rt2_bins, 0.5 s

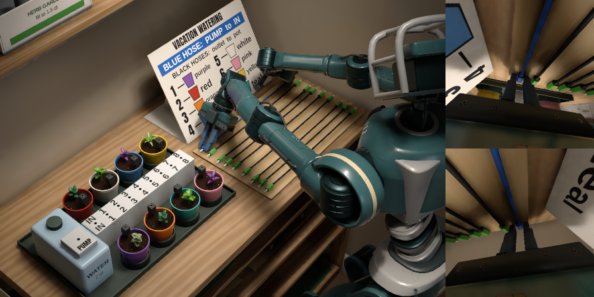R 656 -256 30, 13 -65 -74, 98 19 1, 16. L 595 163 25, -7 60 -80, -99 -12 0, 15. Base. Camera -577 1160 1488, 53 -49 -69, -67 -74 1

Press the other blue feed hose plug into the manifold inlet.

0 127 130 135 132 129 128 255 128 128 136 123 128 129 255 128 128 128
